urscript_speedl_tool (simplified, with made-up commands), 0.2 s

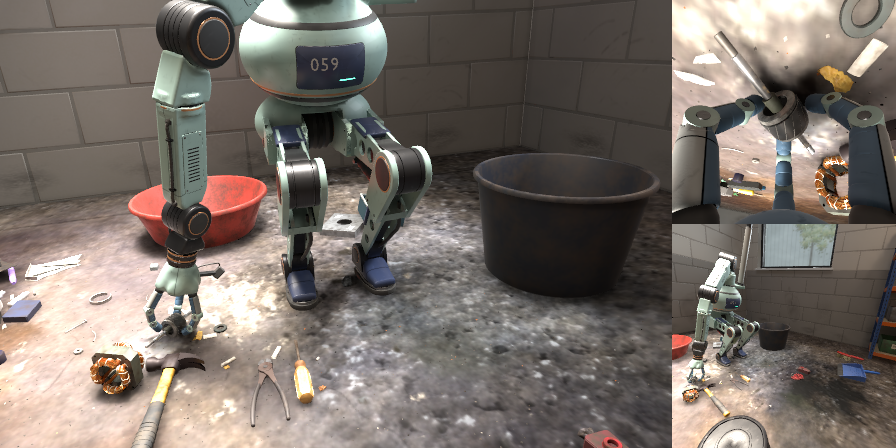R -384 563 884, -26 96 -3, 12 0 -99, 48, tips 0 -31 147, 28 16 146, -28 16 147. Camera 592, -2 37 93, 100 5 0

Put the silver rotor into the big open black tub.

speedl(in_tool([0.000, 0.000, 0.000, 0.00, 0.00, 0.00]), a=5)
rq_move(183)
set_thumb([0.000, 0.013, 0.000])
set_index([-0.009, -0.006, 0.000])
set_middle([0.010, -0.006, 0.000])
